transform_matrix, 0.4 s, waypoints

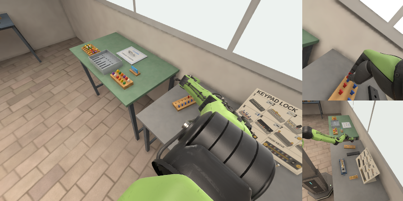R 352 -741 119, 2 -24 -97, -4 -97 24, 0, tips 15 38 124, 16 53 125, 6 45 65, -10 42 57. Base. Head -46 52. Camera 103 -55 803, 43 -45 -78, -72 -70 0
matrix: 0.999 -0.041 0.019 0.352 -0.036 -0.971 -0.237 -0.741 0.028 0.236 -0.971 0.119; gripper: 0.000; thumb: 0.015 0.038 0.124; index: 0.016 0.053 0.125; middle: 0.006 0.045 0.065; ring: -0.010 0.042 0.057
base: 0.000 0.000 0.000
head: -0.799 0.900

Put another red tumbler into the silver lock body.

matrix: 0.970 0.236 0.061 0.366 0.243 -0.918 -0.312 -0.742 -0.017 0.317 -0.948 0.143; thumb: 0.016 0.044 0.122; index: 0.017 0.046 0.123; ring: -0.010 0.041 0.058
